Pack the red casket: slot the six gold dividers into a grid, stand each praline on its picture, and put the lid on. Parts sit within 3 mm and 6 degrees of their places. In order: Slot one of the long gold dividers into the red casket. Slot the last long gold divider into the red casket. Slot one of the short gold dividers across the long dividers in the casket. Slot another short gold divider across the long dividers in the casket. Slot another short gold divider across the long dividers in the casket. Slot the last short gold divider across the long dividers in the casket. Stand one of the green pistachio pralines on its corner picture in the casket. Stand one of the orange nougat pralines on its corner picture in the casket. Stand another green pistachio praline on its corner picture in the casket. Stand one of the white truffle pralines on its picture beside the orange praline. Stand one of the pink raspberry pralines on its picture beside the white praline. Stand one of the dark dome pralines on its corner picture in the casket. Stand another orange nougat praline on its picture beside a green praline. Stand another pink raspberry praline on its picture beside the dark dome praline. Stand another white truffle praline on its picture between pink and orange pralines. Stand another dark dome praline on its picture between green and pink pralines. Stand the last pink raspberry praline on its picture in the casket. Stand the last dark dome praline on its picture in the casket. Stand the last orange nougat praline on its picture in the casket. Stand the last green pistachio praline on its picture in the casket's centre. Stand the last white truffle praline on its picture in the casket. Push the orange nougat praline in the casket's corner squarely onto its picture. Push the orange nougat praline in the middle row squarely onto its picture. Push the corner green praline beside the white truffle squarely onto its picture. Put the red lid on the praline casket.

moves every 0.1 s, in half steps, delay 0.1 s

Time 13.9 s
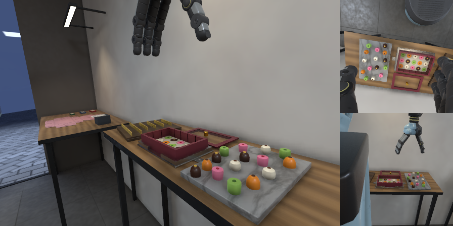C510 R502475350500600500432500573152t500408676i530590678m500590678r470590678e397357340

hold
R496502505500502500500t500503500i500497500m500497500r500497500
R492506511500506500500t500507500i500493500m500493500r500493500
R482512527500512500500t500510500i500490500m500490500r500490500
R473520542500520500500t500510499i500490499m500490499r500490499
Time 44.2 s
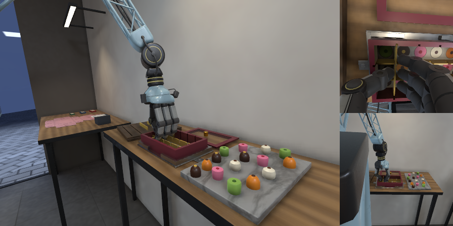C510 R490545399506599492560490420006t500483675i530512678m500512678r470513678e420381396

R497450530t500497501m500506500
R494456558500490500500t500499501i500503500
R491476581500472500500i500499500r500502500
R489494597500448500500
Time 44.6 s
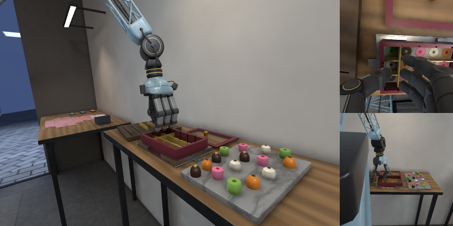C510 R489537404507599493561490421015t500479676i530520679m500517678r470517678e414377396

R487500603500428500500
R486500602502418501500
R487500600500414503500
R490500600502412501500
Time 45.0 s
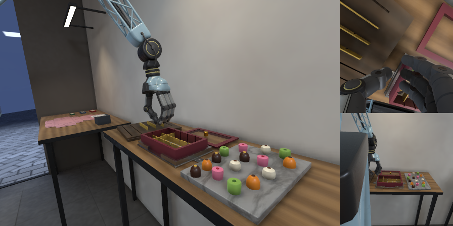C510 R487536425509600496589490456015t500480676i530519679m500518678r470518678e413378399

R489500602502412501500
R489500594502416501500
R490500583502422501500e530516490
R491504568502438501500e528516493
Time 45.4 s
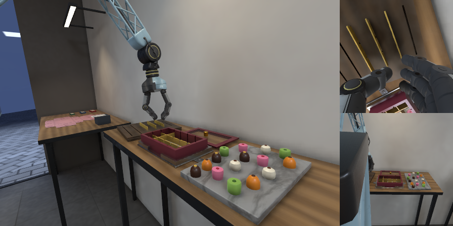C510 R485536445509600501598491516015t500480676i530519679m500518678r470518678e416380399

R495510554502462501500e522518504
R495514539500482500500e514518511
R498516523e509514512
R498512509503498500500e505508506
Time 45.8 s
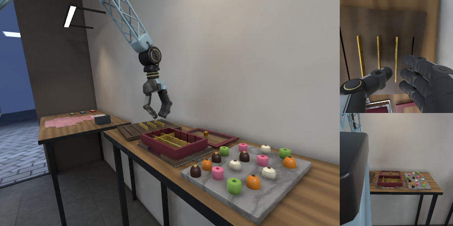C510 R483538457507600503588492546015t500480676i530519679m500518678r470518678e421384400

Re503502502
R500500500
hold
hold
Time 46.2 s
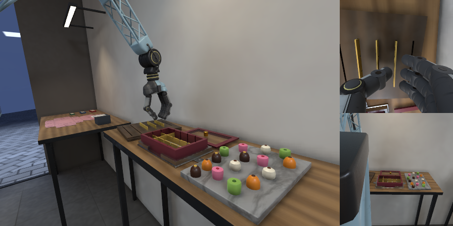C510 R483539458508600505588491547015t500480676i530519679m500518678r470518678e421385401

R500506500
R500512500
R500520500
R500522500
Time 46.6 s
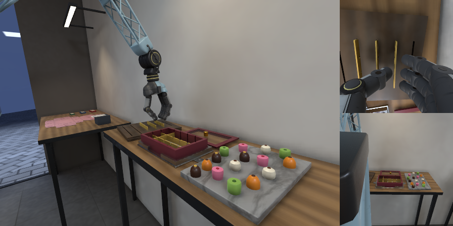C510 R483541458508600505588491547015t500480676i530519679m500518678r470518678e422385401

R498524499
R500522500t500502500i500497500m500497500r500498500
R500516500t500505500i500494500m500494500r500495500
R500508500t500505500i500494500
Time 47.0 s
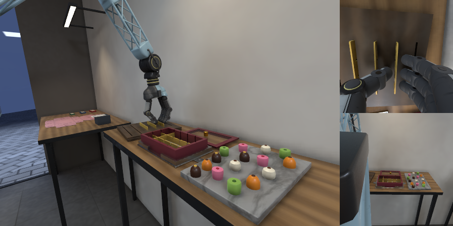C510 R483546458507600505588491547013t500481676i530517679m500517678r470517678e423388403

Rt500505500i500494500m500494500r500495500
Rt500505500i500494500m500494500r500495500
Rt500505500i500494500m500494500r500495500
Rt500505500i500496499r500495500
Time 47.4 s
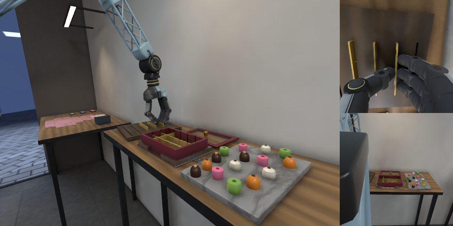C510 R483546458507600505588491547001t500486676i530510679m500510679r470511678e424388404

Rt500503498m500498498r500499499
Rt500507496i500496497m500496497r500498498
Rt500510495i500495497m500495497r500497498
hold
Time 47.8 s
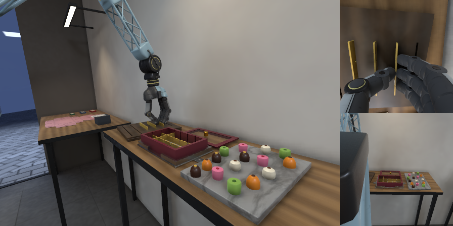C510 R483546458507600505588491546000t500487676i530509678m500509678r470510678e424388404

R500498500i500495498
R500488500r500496498
R501472498
R503448490500498500500
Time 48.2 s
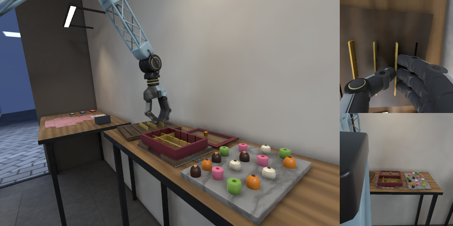C510 R483545459508600505588491546000t500487675i530509678m500509678r470510678e423388403

R504434475500494500500
R511450446500478500500
R516476419499460502500
R521496408499444502500
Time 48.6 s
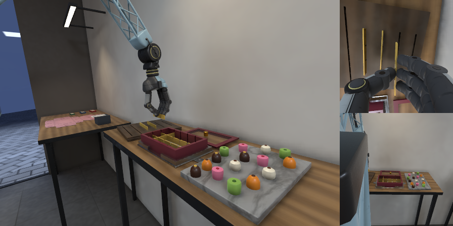C510 R484534451508600505583491555000t500487675i530509678m500509678r470510677e421381396

R518500413499434502500
R515500421500430500500
R516500422500428500500
R518500423502428501500
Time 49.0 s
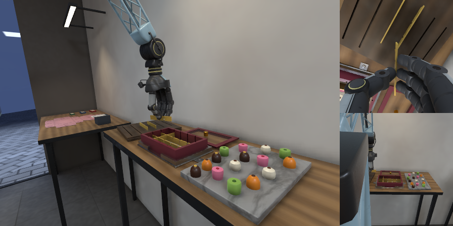C510 R488534434505600508550491586000t500487675i530509678m500509678r470510677e427379379

R518502423500428503500
R517502420499428502500e533512407
R519500419500424500500e529512404
R518498413500420500500
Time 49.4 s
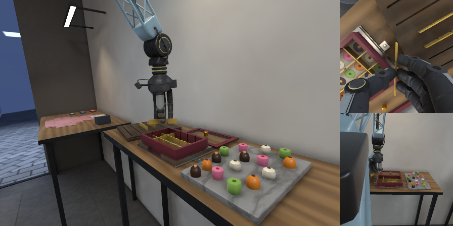C510 R491534418500600508501492600000t500487675i530509678m500509678r470510677e434380361

R518500413499420502500
R517502418499428502500
R518502426502442501500
R513502437502464501500
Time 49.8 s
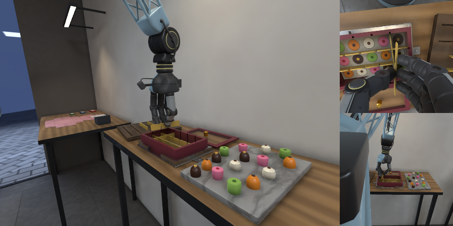C510 R495534401496600507450491586000t500487675i530509678m500509678r470510677e438382343

R510504450499482502500
R506506469
R503508482
R502506491
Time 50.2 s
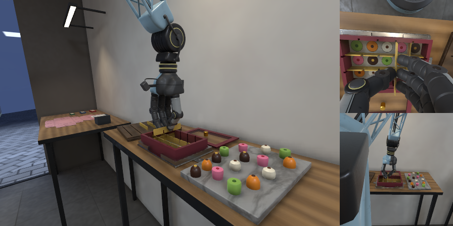C510 R497535392494600507440491579000t500487675i530509678m500509678r470510677e439384334

hold
hold
hold
R498504503498502499500
R498508506500504497500
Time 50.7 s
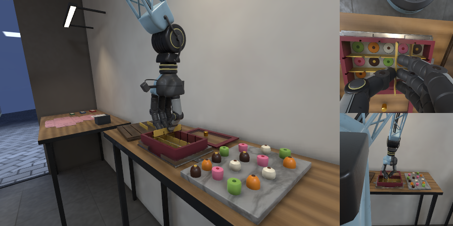C510 R497536391494600506440491580000t500487675i530509678m500509678r470510677e439384334

R498510506
hold
R498506499
R500508500
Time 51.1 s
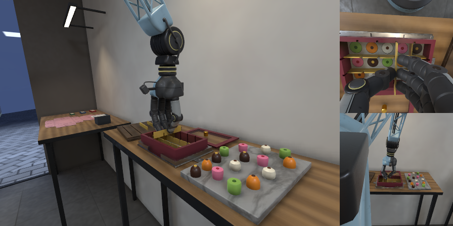C510 R497537392495600506441492581000t500487675i530509678m500509678r470510677e440384335

R500510500
R500510500
hold
hold
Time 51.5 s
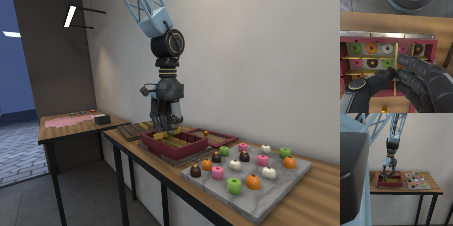C510 R497539392495600506441492581000t500487675i530509678m500509678r470510677e441385335

R500500500
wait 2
R500506500
R500510500
R500516500
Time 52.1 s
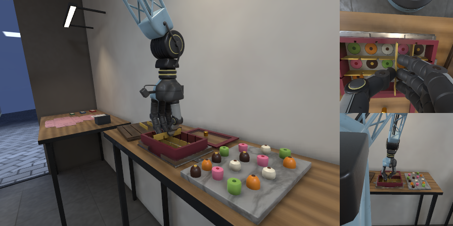C510 R497540392495600506441492581000t500487675i530509678m500509678r470510677e441386336

R500518500
R500522500
R500522500
R500516500
